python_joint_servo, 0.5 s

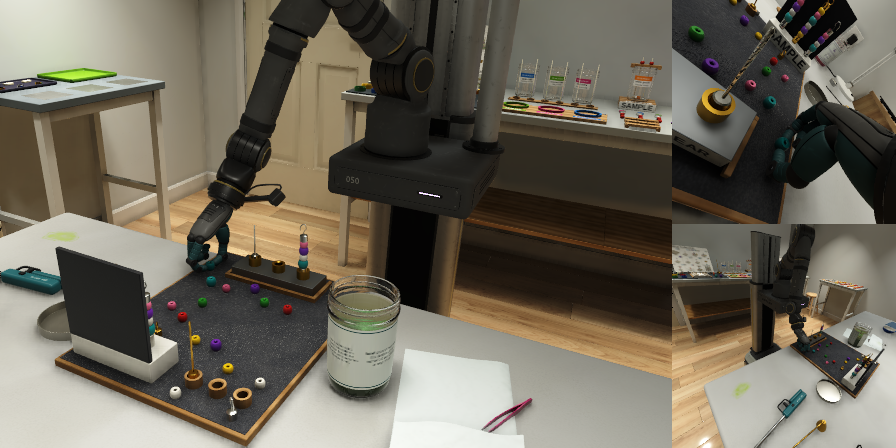R joints 20 44 -11 118 -40 -27 28, 465 -178 749, 5 -1 -100, 98 -18 5, 6, tips 14 25 90, 15 51 91, 5 37 60. Torso joints 528. Base. Camera 1128 350 1201, -84 -37 -40, -42 90 4
arm.servo_j([0.349, 0.771, -0.188, 2.059, -0.690, -0.469, 0.484])
arm.gripper.move(0.006)
arm.move_thumb(0.014, 0.025, 0.090)
arm.move_index(0.015, 0.051, 0.091)
arm.move_middle(0.005, 0.037, 0.060)
torso.move(0.528)
base.move(0.000, 0.000, 0.000)

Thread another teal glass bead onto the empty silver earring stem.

arm.servo_j([0.283, 0.509, -0.168, 2.232, -0.673, -0.358, 0.502])
arm.gripper.move(0.002)
arm.move_thumb(0.015, 0.028, 0.090)
arm.move_index(0.015, 0.049, 0.091)
arm.move_middle(0.005, 0.037, 0.057)
